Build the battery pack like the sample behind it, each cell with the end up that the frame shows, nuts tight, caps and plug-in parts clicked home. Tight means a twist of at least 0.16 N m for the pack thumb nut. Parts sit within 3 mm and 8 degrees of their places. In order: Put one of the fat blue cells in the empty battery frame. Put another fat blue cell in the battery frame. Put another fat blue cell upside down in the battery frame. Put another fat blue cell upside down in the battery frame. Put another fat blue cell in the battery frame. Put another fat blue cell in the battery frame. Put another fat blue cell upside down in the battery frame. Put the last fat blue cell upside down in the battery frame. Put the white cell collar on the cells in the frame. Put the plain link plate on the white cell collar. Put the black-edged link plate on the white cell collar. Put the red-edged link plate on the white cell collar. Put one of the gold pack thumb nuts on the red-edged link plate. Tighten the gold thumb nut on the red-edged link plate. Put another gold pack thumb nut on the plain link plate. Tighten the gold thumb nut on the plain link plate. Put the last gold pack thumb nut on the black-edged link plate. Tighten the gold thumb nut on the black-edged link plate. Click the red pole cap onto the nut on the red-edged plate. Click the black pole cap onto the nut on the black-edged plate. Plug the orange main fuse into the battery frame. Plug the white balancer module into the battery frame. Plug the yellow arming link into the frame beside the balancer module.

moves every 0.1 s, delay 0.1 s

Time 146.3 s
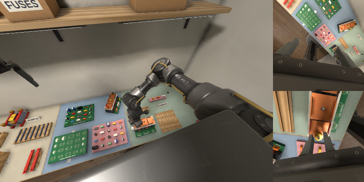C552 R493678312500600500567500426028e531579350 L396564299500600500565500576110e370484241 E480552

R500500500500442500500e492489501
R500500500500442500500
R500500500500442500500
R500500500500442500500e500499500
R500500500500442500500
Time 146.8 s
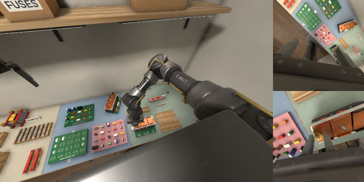C552 R493678312500600500598500522028e527574350 L396564298500600500565500576110e370484241 E480552

R500500500500441500500
R500500500500441500500e503502501
R500500499499442500500
R501500500500442500500
R501500501500442500500e501501500
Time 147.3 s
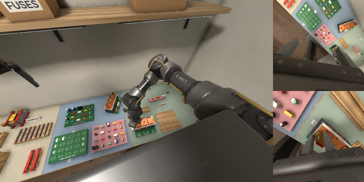C552 R493678312500600500529500596028e527575350 L396564299500600500565500576110e370485241 E480552

R500500499500442500500
R500500499500441500500
R500499500500442500500e501501500
R499499500500442500500
R500500500500443500500
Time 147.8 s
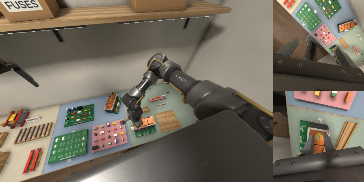C552 R493678312500600500430500572028e526574350 L396564299500600500565500576110e370485241 E480552

R501500500500442500500
R500500500500445500472
R500500500500465500500
R500501500
hold
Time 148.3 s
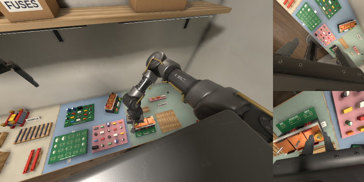C552 R493678312500600501401500488024e524571350 L396564299500600500565500576110e370484241 E480552

R500501500500504500500
R500501500500524500500
R500501500500545500500
R500501500499557500500
R500501500499559500500
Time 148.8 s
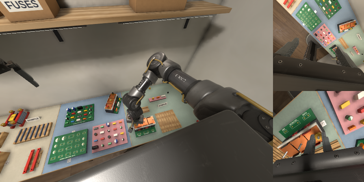C552 R493678312500600501402500518020e526573350 L396564299500600500565500576110e370484241 E480552

R500501500500559500500e507509500
R500501500500559500500
R501501500500559500500
R501501500500559500500
R501501500500559500500
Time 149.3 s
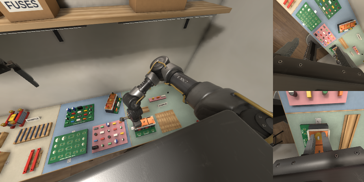C552 R493678312500600500467500595020e530578350 L396564299500600500565500576110e370484241 E480552

R501501500500559500500e505509498
R501501500500559500500
R501501500500559500500
R501501500500558500500
R501501500500559500500
